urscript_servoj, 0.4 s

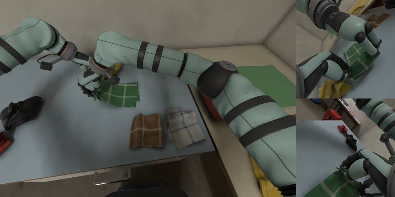R joints 99 19 -64 73 114 -72 -5, 519 161 201, 0 2 -100, -6 100 2, 0, tips 11 38 102, 20 45 104, 4 47 104. L joints 85 61 -59 80 139 -81 -31, 603 167 201, 0 -3 -100, -6 100 -3, 0, tips 13 -37 102, 16 -49 105, 4 -46 104. Torso joints 127. Base. Head -5 38. Camera 228 -6 566, 57 -7 -82, -8 -100 3
servoj([1.7238, 0.3347, -1.1171, 1.2668, 1.9983, -1.2488, -0.0826]) # right
rq_move(255) # right
set_thumb([0.011, 0.038, 0.102]) # right
set_index([0.020, 0.045, 0.104]) # right
set_middle([0.004, 0.047, 0.104]) # right
servoj([1.4814, 1.0589, -1.0215, 1.4022, 2.4194, -1.4194, -0.5411]) # left
rq_move(255) # left
set_thumb([0.013, -0.037, 0.102]) # left
set_index([0.016, -0.049, 0.105]) # left
set_middle([0.004, -0.046, 0.104]) # left
set_torso([0.127])
set_base([0.000, 0.000, 0.0000])
set_head([-0.0870, 0.6644])

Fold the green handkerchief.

servoj([1.8141, 0.3719, -1.0843, 1.3135, 2.0754, -1.3200, 0.0096]) # right
set_thumb([0.017, 0.060, 0.089]) # right
set_index([0.017, 0.029, 0.095]) # right
set_middle([0.004, 0.038, 0.100]) # right
servoj([1.5637, 1.1133, -1.0035, 1.4550, 2.4916, -1.4970, -0.4342]) # left
set_thumb([0.017, -0.062, 0.088]) # left
set_index([0.017, -0.028, 0.095]) # left
set_middle([0.004, -0.039, 0.100]) # left
set_base([0.000, 0.000, -0.0002])
